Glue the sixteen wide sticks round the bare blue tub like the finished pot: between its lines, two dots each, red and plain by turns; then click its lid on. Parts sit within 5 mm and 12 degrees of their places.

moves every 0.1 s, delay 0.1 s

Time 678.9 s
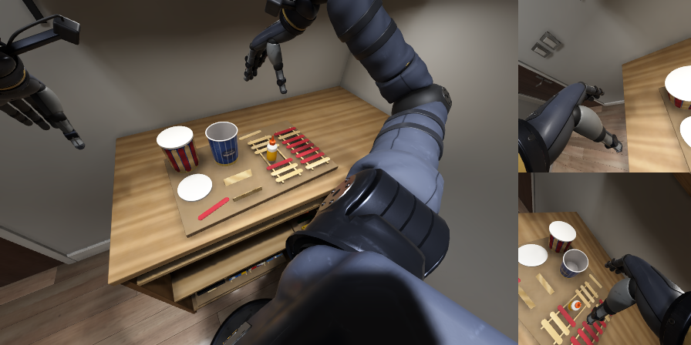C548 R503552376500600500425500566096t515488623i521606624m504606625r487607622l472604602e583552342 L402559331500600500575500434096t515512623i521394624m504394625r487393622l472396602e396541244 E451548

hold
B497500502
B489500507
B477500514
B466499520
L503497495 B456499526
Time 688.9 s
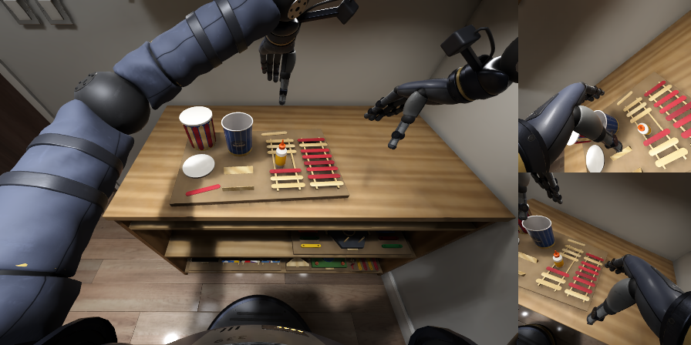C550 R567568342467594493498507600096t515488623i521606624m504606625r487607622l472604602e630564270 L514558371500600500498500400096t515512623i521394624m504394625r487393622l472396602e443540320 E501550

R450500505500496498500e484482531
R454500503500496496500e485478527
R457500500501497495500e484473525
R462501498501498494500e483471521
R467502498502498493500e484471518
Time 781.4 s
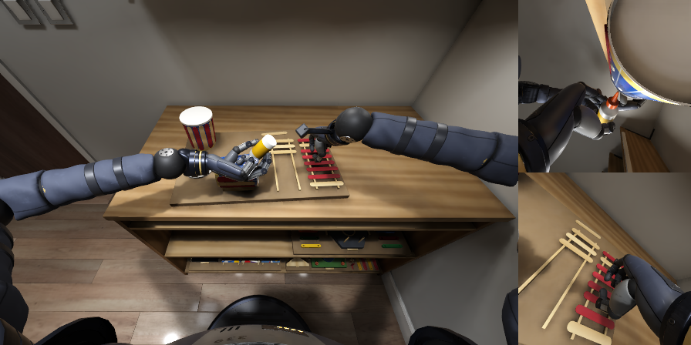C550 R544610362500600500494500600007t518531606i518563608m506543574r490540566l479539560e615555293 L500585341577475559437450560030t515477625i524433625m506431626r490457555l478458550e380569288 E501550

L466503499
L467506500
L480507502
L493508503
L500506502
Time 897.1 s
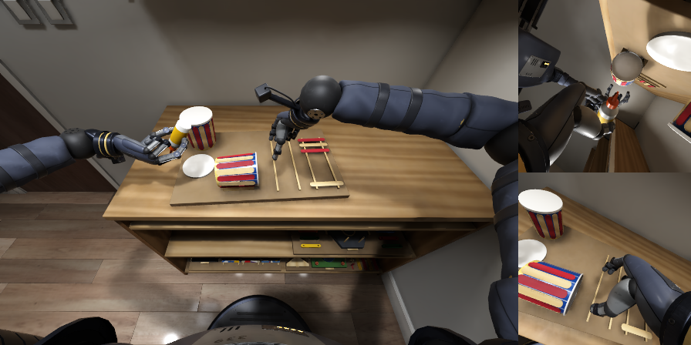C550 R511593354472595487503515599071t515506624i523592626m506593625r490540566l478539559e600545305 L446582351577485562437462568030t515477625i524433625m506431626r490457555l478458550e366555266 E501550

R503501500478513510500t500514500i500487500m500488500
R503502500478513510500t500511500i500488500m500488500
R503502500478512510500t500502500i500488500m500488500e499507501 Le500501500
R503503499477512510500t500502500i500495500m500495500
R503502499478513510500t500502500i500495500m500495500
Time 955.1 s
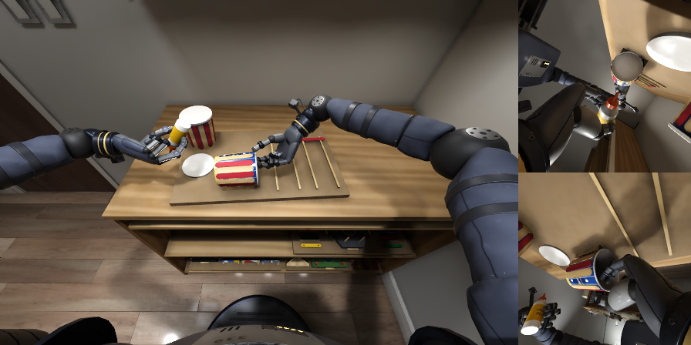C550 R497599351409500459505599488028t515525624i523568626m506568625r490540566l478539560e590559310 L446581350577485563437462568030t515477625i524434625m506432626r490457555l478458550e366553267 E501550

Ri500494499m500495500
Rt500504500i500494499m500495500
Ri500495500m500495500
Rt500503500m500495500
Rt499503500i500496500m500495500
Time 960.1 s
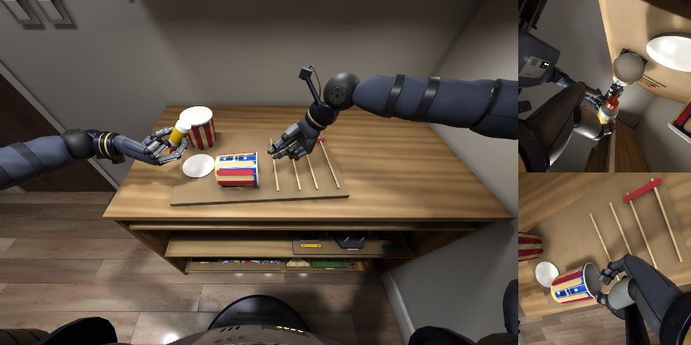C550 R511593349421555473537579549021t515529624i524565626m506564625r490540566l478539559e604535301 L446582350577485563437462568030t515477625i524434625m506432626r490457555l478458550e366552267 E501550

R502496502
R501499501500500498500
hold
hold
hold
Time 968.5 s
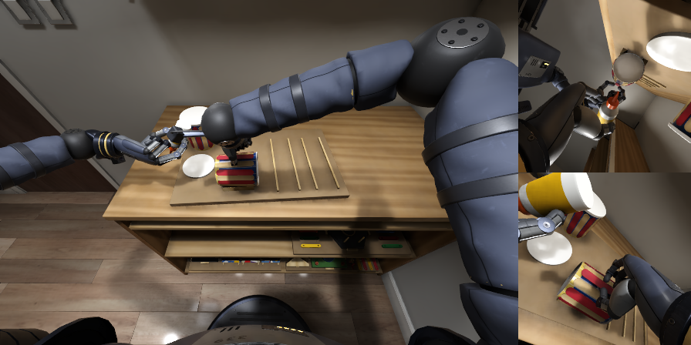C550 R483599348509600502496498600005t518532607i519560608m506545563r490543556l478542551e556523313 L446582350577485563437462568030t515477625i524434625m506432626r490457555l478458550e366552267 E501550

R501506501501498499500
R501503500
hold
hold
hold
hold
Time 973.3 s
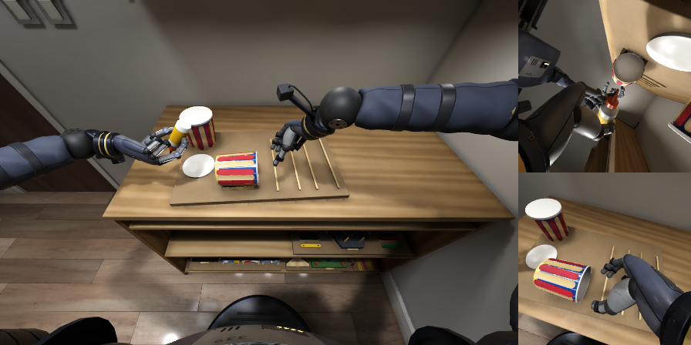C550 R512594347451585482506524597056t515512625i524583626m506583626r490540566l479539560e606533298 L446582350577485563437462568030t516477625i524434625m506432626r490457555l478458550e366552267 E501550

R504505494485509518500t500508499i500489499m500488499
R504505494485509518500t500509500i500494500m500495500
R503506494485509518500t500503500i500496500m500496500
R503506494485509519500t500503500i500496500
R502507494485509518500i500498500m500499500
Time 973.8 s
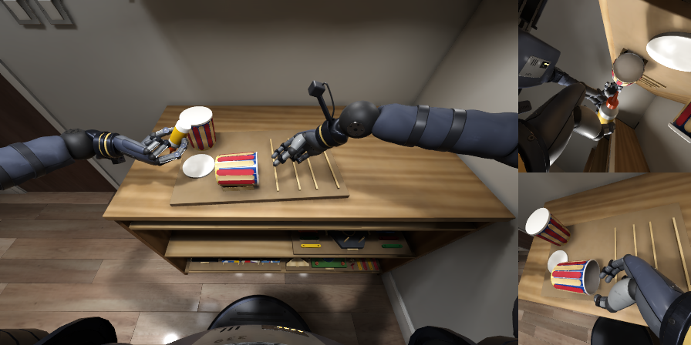C550 R513596343422556472508553584033t515522625i524571625m506570625r490540566l479539560e615543293 L446582350577485563437462568030t516477625i524434625m506432626r490457555l478458550e366552267 E501550

R496510494486508517500t500506499i499497500m500497500r500500498l500501498
R490514494488507515500t500501500i500499500m501500500r500500499l500501500e503516498
R485514496493505510500t500505499i500497499m500498499r500500499l500500499
R483512498497502504500t500499500i501500500m500501500r500500501l500500501
R488507498
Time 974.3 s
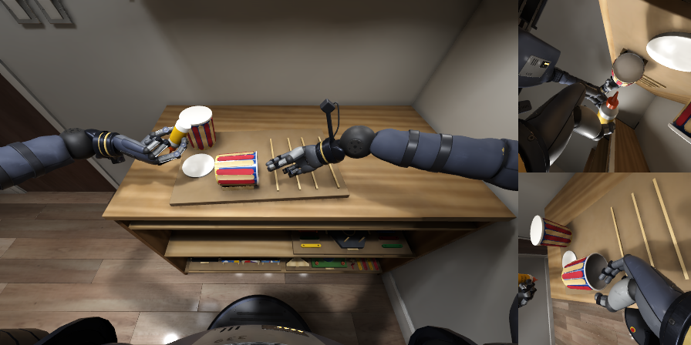C550 R508600340408528474502570571025t515527624i524567625m506568624r490540565l479539559e618552290 L446581350577485563437462568030t516477625i524434625m506432626r490457555l478458550e366552267 E501550

Ri500501501m500501501l500500501
R500500500
hold
hold
hold
R488501499
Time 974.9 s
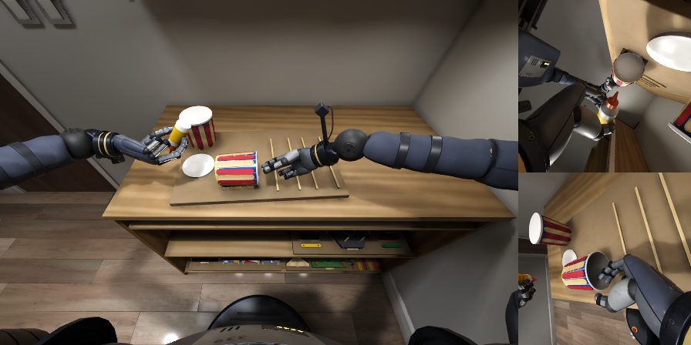C550 R506602340408528474502571571028t515525624i524568626m506569625r490540566l479539560e616553292 L446581350577485563437462568030t516477625i524434625m506432626r490457555l478458550e366552267 E501550

R476501499500500499500
R473502500
R477501500t500503501i500494500m500496500
R487500499t500504501i500493500m500495500
Rt500505500i500493499m500495500
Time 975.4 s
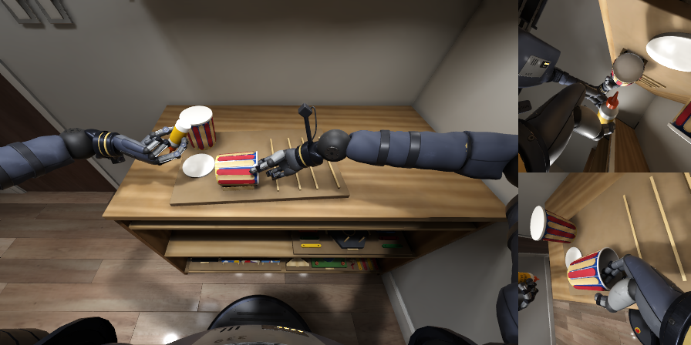C550 R495603340408529474502571571027t515526624i524567626m506568625r490540566l479539560e609552299 L446582350577485563437462568030t516477625i524434625m506432626r490457555l478458550e367552267 E501550

Rt500506500i500493500m500495500
R501500500t500506500i500494500m500495500
Rt500505500i500494500m500495500
Rt500505500i500493500m500495500
Rt500506500m500495500
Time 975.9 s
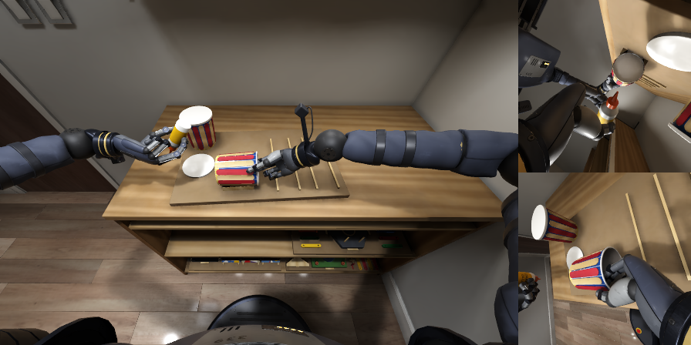C550 R494603340408529474502571571009t515534625i524556626m506559626r490540566l479539560e608552300 L446581350577485563437462568030t516477625i524434625m506432626r490457555l478458550e366552267 E501550

Rt500506500m500494500
Rt500501500m500494500
R500498500t500506498i498493498m500498499
R500487500t501513495i497490497m500497497r500500498l500500498
R500475500502499499500t502520492i497489496m500495496r500500497l501500497e502484498
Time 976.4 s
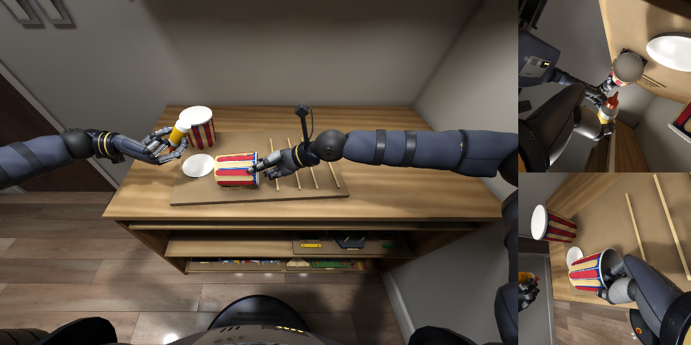C550 R494602340408529474502571571002t515536626i524552626m506553626r490540566l479539560e608552300 L446581350577485563437462568030t516477625i524434625m506432626r490457555l478458550e366552267 E501550

R500472502508498494500t502520492r500500497
R499476504514496489500r500500497l501501497
R498483505517496486500m499494496r500500497
R499491505518496486500r500500497l500500498
R499494504518496486500r500500497l500500498
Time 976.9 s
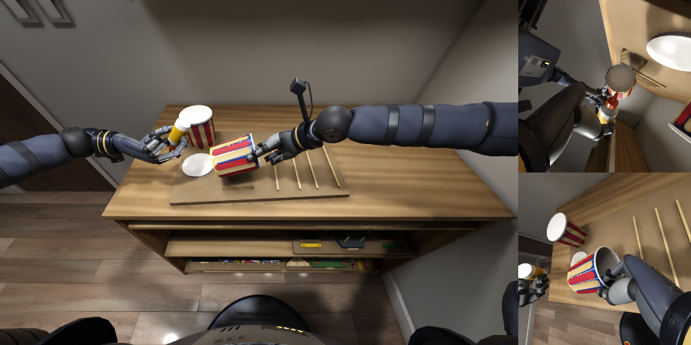C550 R495590342415546477508556582000t515538625i524551626m507554625r490540561l479540555e606539300 L446581351577485563437462568030t516477625i524434625m506432626r490457555l478458550e366552267 E501550

R499494504517496486500
R499494504518495485500m499493497r500501497l500501498
R499495503518495485500
R498496503518496486500e488484505
R499496503518496486500t504518493r499501499l500501499
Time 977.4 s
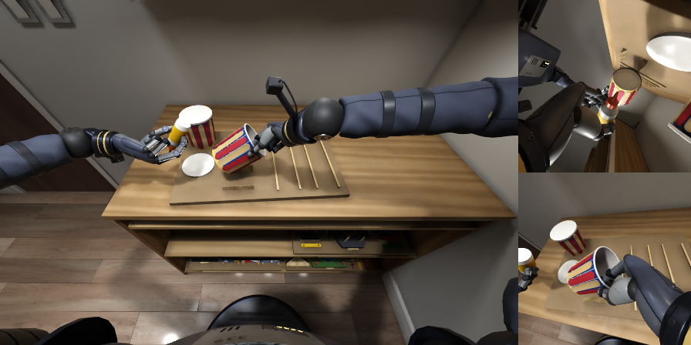C550 R495588345433574491511522597000t514538624i524551626m507554625r491541557l479541552e600531302 L446581350577485563437462568030t516477625i524434625m506432626r490457555l478458550e366552267 E501550

R499497503518496486500
R499499504517496485500
R498498507516495484500r500502499
R496498510514495482500
R495498515510495480500e470479505
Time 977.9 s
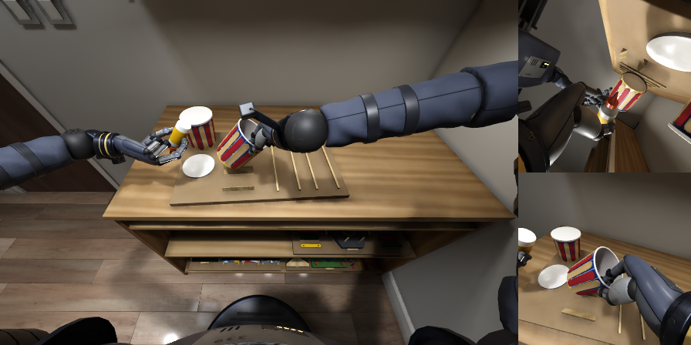C550 R495589348456589513504488599000t515538624i524551626m506554625r490542556l478542551e591525305 L446582350577485563437462568030t516477625i524434625m506432626r490457555l478458550e366552267 E501550

R494498519508495479500e465477504
R492498521506495478500
R492499521505496478500
R492500521505496478500e466497506
R491501521505495478500e468505508
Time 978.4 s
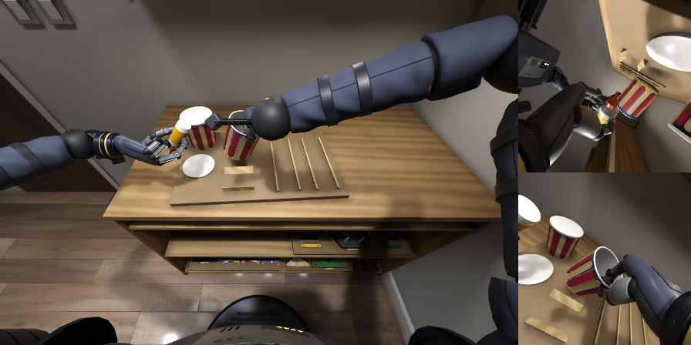C550 R493588359492597524487475596000t515538624i524550626m507554625r490543556l478542551e573515308 L446582350577485563437462568030t516477625i524434625m506432626r490457555l478458550e366552267 E501550

R491503522505495478500e470512509
R492506522505496480500e471515509
R494513517503497487500e481519509
R497517512502499494500e492522509
R500512506e499517506
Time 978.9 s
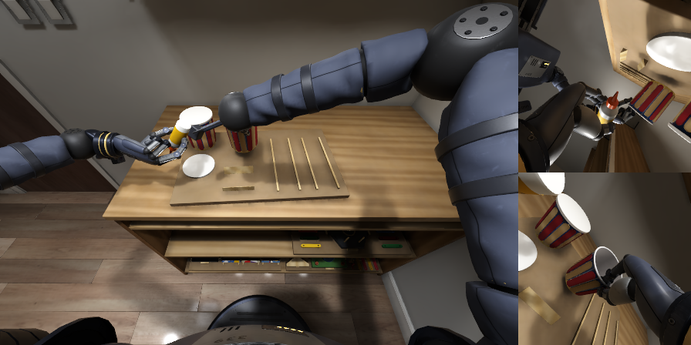C550 R490591370525592532470476592000t515538624i524550626m507554625r490543556l478542551e558522312 L446582350577485563437462568030t516477625i524434625m506432626r490457555l478458550e367552267 E501550

R501504502e501506502
Rt505519493
hold
hold
hold
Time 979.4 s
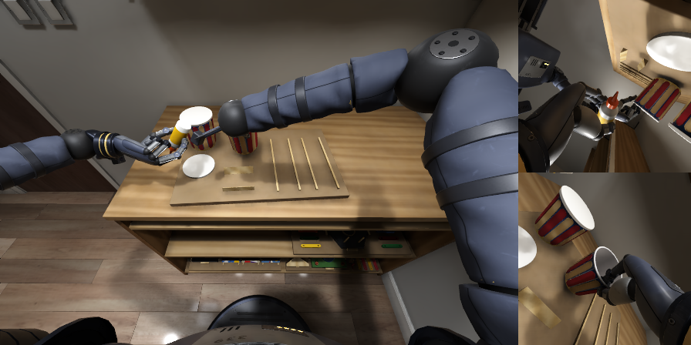C550 R489595372526591532470476592000t515538624i524550626m507554625r490543556l478542551e558526314 L446582350577485563437462568030t516477625i524434625m506432626r490457555l478458550e366552267 E501550

R502501501498500501500
R502502502495500503500
R503504503493500504500
R503505503492500504500
R502505503494500504500
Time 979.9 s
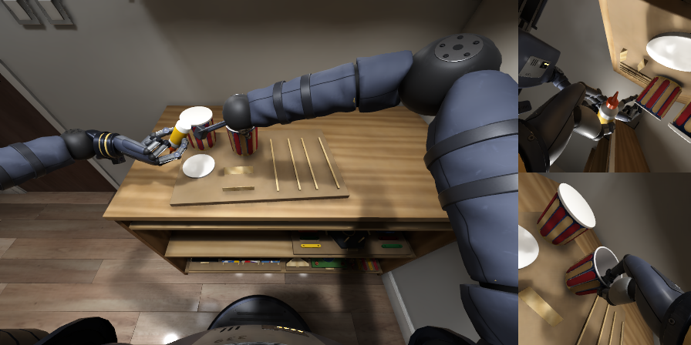C550 R490596373523594527471481594000t515538624i524550626m507554625r490543556l478542551e560527314 L446582350577485563437462568030t516477625i524434625m506432626r490457555l478458550e366552267 E501550

R502505502496500502500t504515495i498494497m499494497
R501504500t501505498i499498499m500498499
Rt500499500i500501500m500501500
Rt500499500i500503501m500502500
Rt501498500i500505501m500504500
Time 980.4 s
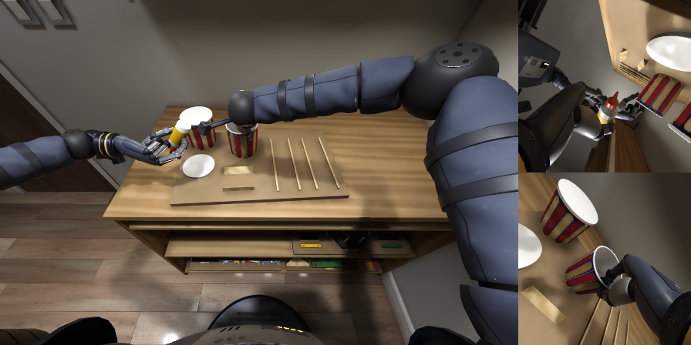C550 R491598373520596520471486595002t514536625i524550625m507555625r490543556l478542551e561529315 L446582350577485563437462568030t516477625i524434625m506432626r490457555l478458550e366552267 E501550

Rt501497500i500505500m500504500
Rt501489499i500516498m500512500r500498504l501498502
Rt500491499i501519499m500509500r500499503l500499503
Rt500495500i500513499r500498506l500498506
Rr500500504
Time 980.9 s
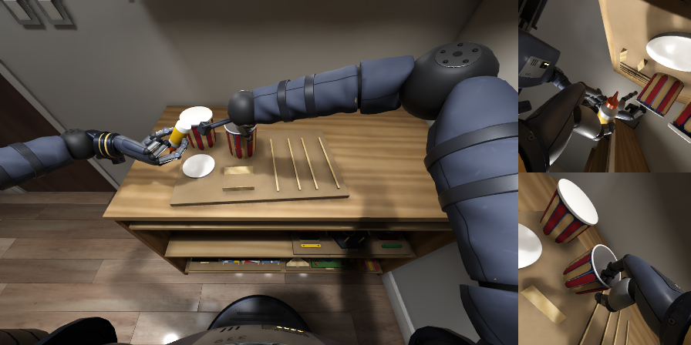C550 R491598373520596520471486595026t515526624i524566625m507567625r490542559l478540554e561529315 L446582350577485563437462568030t516477625i524434625m506432626r490457555l478458550e366552267 E501550

R500498499i500499500r500500504l500500503
R498489498i500499500r500500502l501500502
R496477495t500506500i500495500m500496501r500499503l501500502
R497466492500500501500i500495500e502480493
R502462490499500502500t500506500i500494500m500495500e509477491
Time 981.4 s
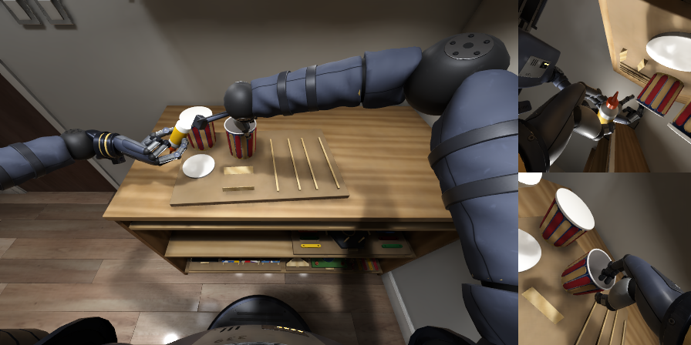C550 R490592372520596520471486595021t515529625i524565626m507565626r490540565l479539559e562527314 L446582350577485563437462568030t516477625i524434625m506432626r490457555l478458550e366552267 E501550

R519470490496499504500t500505500i500494500m500494500e528485491
R537484491493499506500t500505500i500494500m500494500e546494490
R547492492492499507500t500505500i500494500m500494500e553500487
R549495492492498507500t500505500i500494500m500494500e553503484
R546495492492498507500t500505500i500494500m500494500e551506482
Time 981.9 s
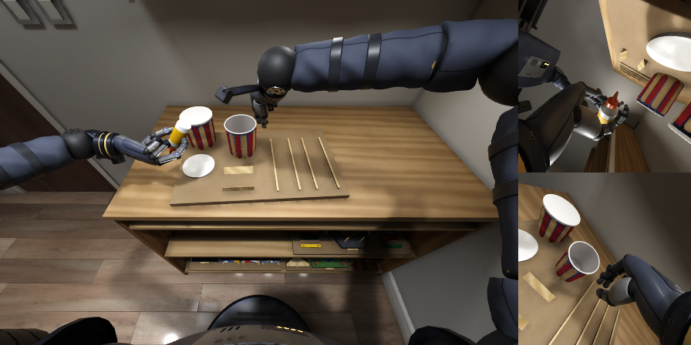C550 R505580366510599511471492595004t515537625i524556626m507556626r490540566l479539559e579520308 L446582350577485563437462568030t516477625i524434625m506432626r490457555l478458550e366552267 E501550

R542494492493499506500t500506499i500495499m500495499e545507481
R534496494494499505500i499496499e534507483
R524498496496499503500t500509497i499495498m499495498r500500498l500500498
R512499498t501509497i499495498m499495498r500500497
R503499499499500500500t500504499i500498499m500498499r500500497l501500497
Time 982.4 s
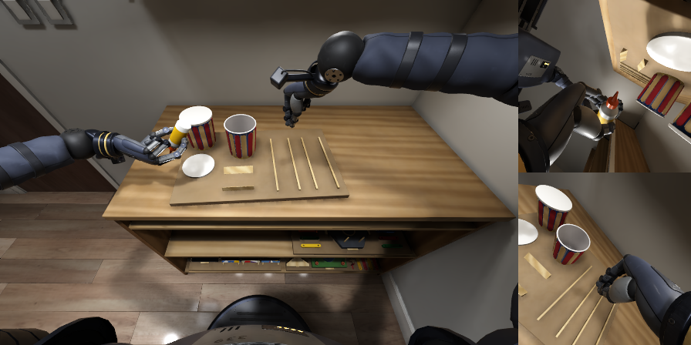C550 R523578363501600501469499595000t515542624i524550625m506550625r490540565l479539558e600523299 L446582350577485563437462568030t516477625i524434625m506432626r490457555l478458550e366552267 E501550

Ri499498499r500500497
Rl500500498
Rr500501498l500501498 L501499500
L504498501495496499500
L507496503490491497500
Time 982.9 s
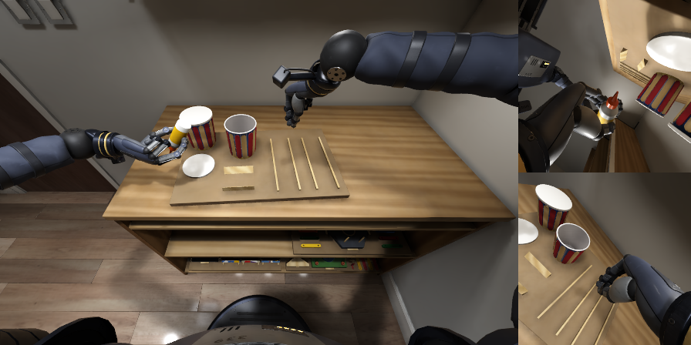C550 R523578363501600500469500595000t515542624i524550625m507551625r490540561l479540555e601524299 L446582350577485563437462568030t516477625i524434625m506432626r490457555l478458550e366552267 E501550

R500500500 L510494504485487496500
L513493506482485495500
L514492506481484494500
L514492506481483494500
L514492507480483494500
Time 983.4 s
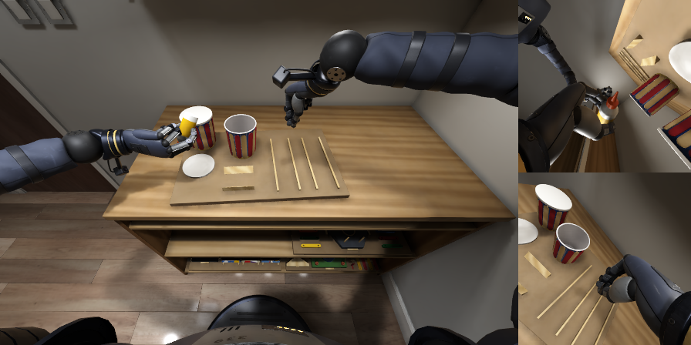C550 R523578363501600500469500595000t515542624i524550625m507551625r490541560l479540555e601524299 L451579354559500581420486558030t516477625i524434625m506432626r490457555l478458550e365552264 E501550

L514492507480484494500
L515492507481484494500
L515493507482483493500
L516494506483483490500
L518496505485483489500
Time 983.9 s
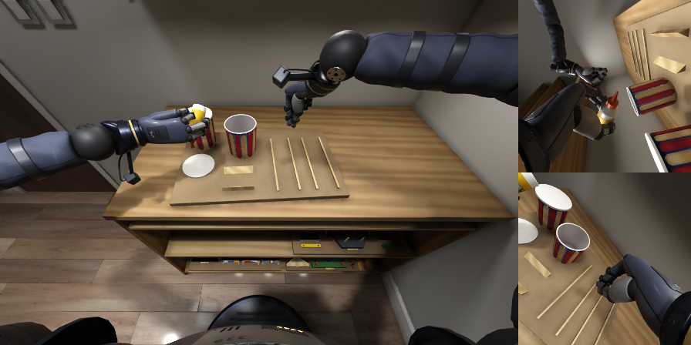C550 R523578363501600500469500595000t515542624i524550625m507551625r490541560l479540555e601524299 L458576359530529591405516526030t516477625i524434625m506432626r490457555l478458550e366548267 E501550

L517500503488485489500
L515501502491486489500
L514501501492486488500
L517500501492484485500
L520500502492483484500
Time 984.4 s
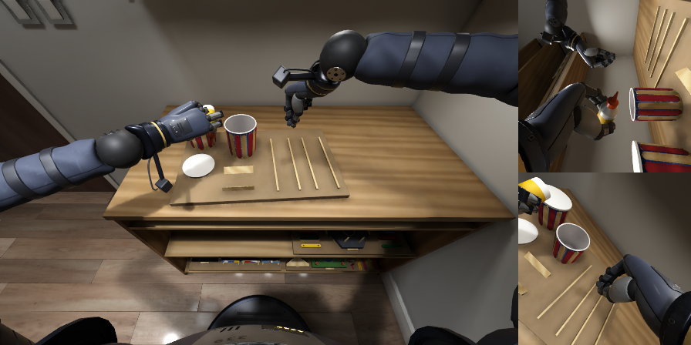C550 R523578363501600500469500595000t515542624i524550625m507551625r490541560l479540555e601524299 L467577360513544589408540493030t516477625i524434625m506432626r490457555l478458550e370561274 E501550

L521501502492482483500
L521502502492482483500
L520502501491482483500
L520501501491482484500
L520502502491482484500
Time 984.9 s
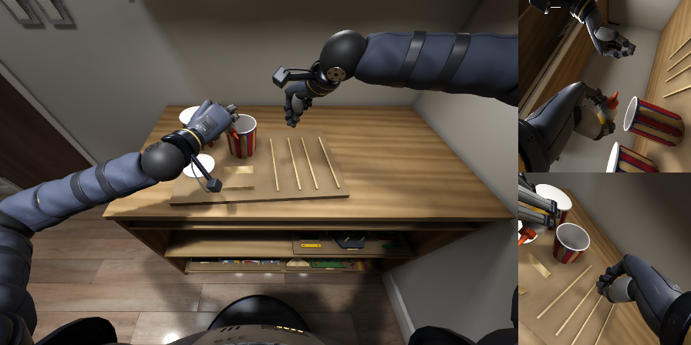C550 R523578363501600500469500595000t515542624i524550625m507551625r490541560l479540555e601524299 L477578361501556583430560461030t516477625i524434625m506432626r490457555l478458550e383580286 E501550

L521504502490482483500e544524525
L521505502490483482500
L520506502490485481500
L520508503490487480500
L520510503491489479500
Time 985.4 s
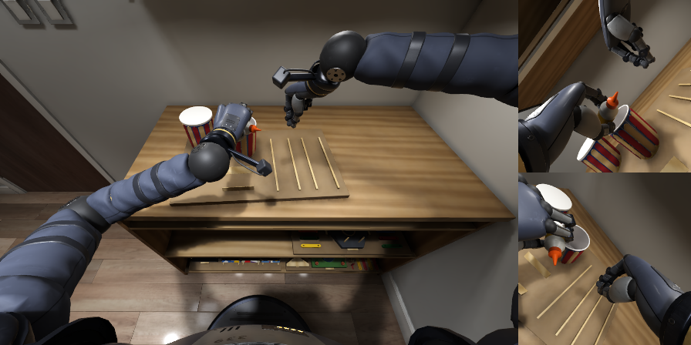C550 R523578363501600500469500595000t515542624i524550625m507551625r490541560l479540555e601524299 L489582362499572569474567430030t515477625i524434625m506432626r490457555l478458550e407594298 E501550

L519512503491490478500e532518501
L519513503491491478500
L519513503491491478500
L519513503491491477500
L519513503491491477500e524513494
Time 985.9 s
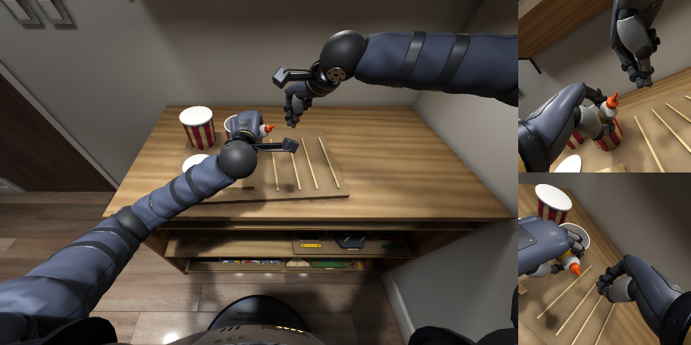C550 R523578363501600500469500595000t515542624i524550625m507551625r490541560l479540555e601524299 L500589363520580557515555418030t515477625i524434625m506432626r490457555l478458550e425605298 E501550

L519514503492491477500e522510495
L519514503492492477500e523513491
L519515503491492477500e526515488
L520514503491491477500e527514487
L519517502491491478500e525514485
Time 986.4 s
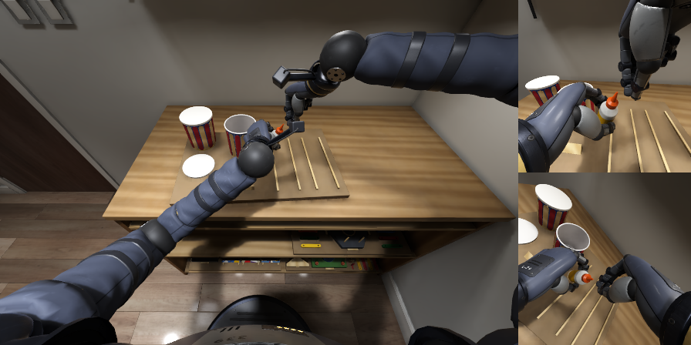C550 R523578363501600500469500595000t515542624i524550625m507551625r490541560l479540555e601524299 L512596365546574550547527416030t515477625i524434625m506432626r490457555l478458550e438612293 E501550

L517524502492492480500e515511486
L514530501494494483500e503508490
L507529501497497491500e496507491
L502523500499499497500e495506492
L500512499
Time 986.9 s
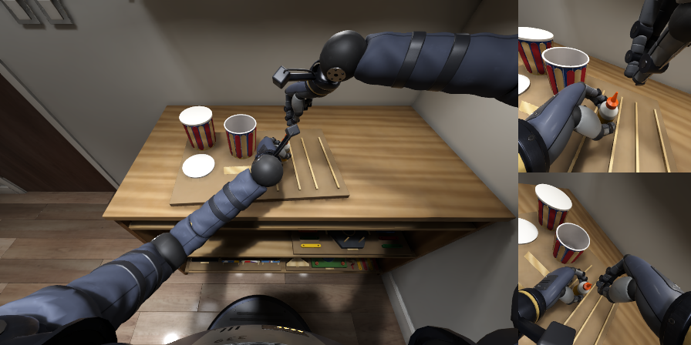C550 R523578363501600500469500595000t515542624i524550625m507551625r490541560l479540555e601524299 L520610366560564548561502420030t515477625i524434625m506432626r490457555l478458550e444618287 E501550

hold
hold
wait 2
L500503501499500500500
L499507501498500500500t500493499i500502500m500505498
L499506500t500498500i500501500m500502500
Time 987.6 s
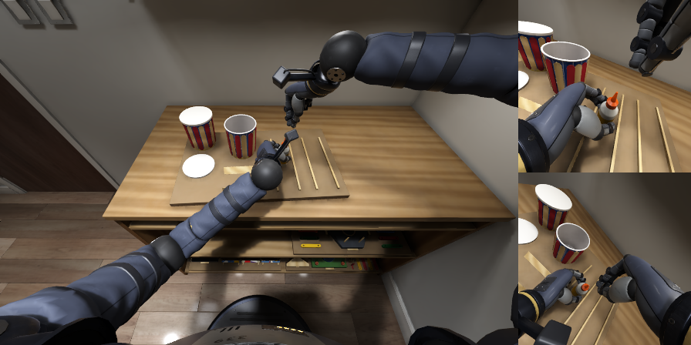C550 R523578363501600500469500595000t515542624i524550625m507551625r490541560l479540555e601524299 L520612366560564548561502421030t515477625i524434625m506432626r490457555l478458550e444619286 E501550

Lt500501500i500499500m500499500
L500500500t500502500i500498500m500498500
Lt500503500i500496500m500497500
Lt500504500i500495500m500496500
Lt500510500i500487500m500488500r500502503l501502504
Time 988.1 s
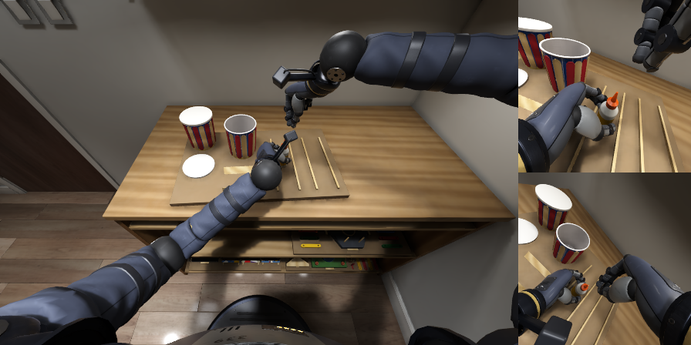C550 R523578363501600500469500595000t515542624i524550625m507551625r490541560l479540555e601524299 L519614366560565547561501420036t515481625i524430625m506429626r490457555l478458550e444619285 E501550

Li500488500r500502506l500501503
Lr500501504l501502505
Lt500502500r500501506l500501503
hold
Lr500500504l500500502
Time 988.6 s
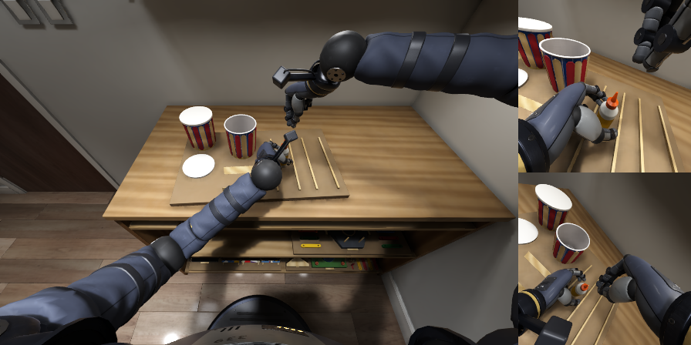C550 R523578363501600500469500595000t515542624i524550625m507551625r490541560l479540555e601524299 L519614366560565547561501420057t515490625i524418625m506418626r490460563l478461556e444619285 E501550

Lr500500502
Lt500499500l501500502
Lr500500501
Ll500500502
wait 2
L499498499
L492491494
